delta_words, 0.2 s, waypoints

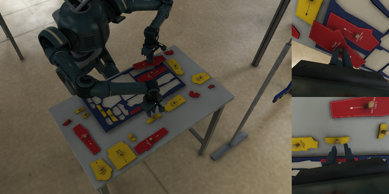R 33 1138 754, 0 100 0, -68 0 -73, 24. L 30 1124 1129, 0 100 0, -64 0 -77, 13. Base. Camera 1998, 0 80 60, 100 0 0

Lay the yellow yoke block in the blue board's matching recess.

R right 13 down 8 away 1 cw 1 L left 26 down 7 ccw 11 close 13 B500500500
